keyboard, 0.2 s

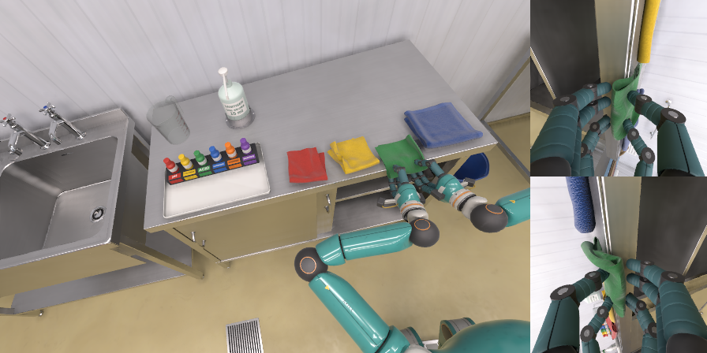R 361 773 442, -35 33 88, 6 94 -33, 23, tips 0 -21 146, 12 19 147, -12 18 147. L 290 771 429, 4 33 94, -6 -94 33, 22, tips 0 21 146, 12 -18 147, -12 -18 147. Base. Camera 1665, -15 85 51, 98 18 0

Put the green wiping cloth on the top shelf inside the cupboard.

R> r3 x9 thumb 0 2 1 index 0 -3 0 middle 0 -3 0 L> r3 x10 thumb 0 -3 0 index 0 3 0 middle 0 3 0
